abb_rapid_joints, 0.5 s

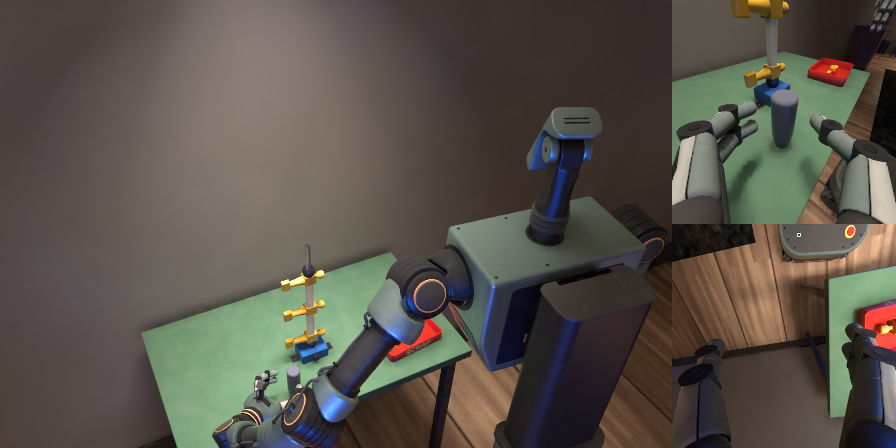R joints 0 -9 114 -10 -114 -94, 401 -201 154, 0 0 -100, 0 100 0, 126, tips 0 -75 146, 12 74 147, -12 74 147. L joints -23 45 54 150 -73 -43, 326 449 91, 67 -69 -26, -72 -69 0, 57, tips 0 37 145, 12 -37 146, -12 -37 146. Torso joints 735. Base. Camera -681 652 1422, 74 -25 -62, -32 -95 0
T_ROB_R: MoveAbsJ [0.0,-9.3,114.1,-10.2,-113.8,-94.1], vmax, fine, tool0;
T_ROB_R: g_MoveTo 126.1;
T_ROB_R: Set_thumb [0.0,-74.9,145.6];
T_ROB_R: Set_index [11.5,73.6,146.7];
T_ROB_R: Set_middle [-11.5,73.6,146.7];
T_ROB_L: MoveAbsJ [-23.3,44.8,54.3,150.2,-73.1,-42.8], vmax, fine, tool0;
T_ROB_L: g_MoveTo 57.2;
T_ROB_L: Set_thumb [0.0,37.3,145.2];
T_ROB_L: Set_index [11.5,-37.2,146.4];
T_ROB_L: Set_middle [-11.5,-36.7,146.4];
Set_torso [735.4];
Set_base [0.0,0.0,0.0];

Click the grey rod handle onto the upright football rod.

T_ROB_R: MoveAbsJ [-0.1,-9.4,114.1,-10.3,-113.8,-94.2], vmax, fine, tool0;
T_ROB_L: MoveAbsJ [-16.8,39.8,50.0,143.7,-73.3,-42.2], vmax, fine, tool0;
T_ROB_L: g_MoveTo 40.1;
T_ROB_L: Set_thumb [0.0,28.2,145.3];
T_ROB_L: Set_index [11.5,-28.2,146.5];
T_ROB_L: Set_middle [-11.5,-27.7,146.5];
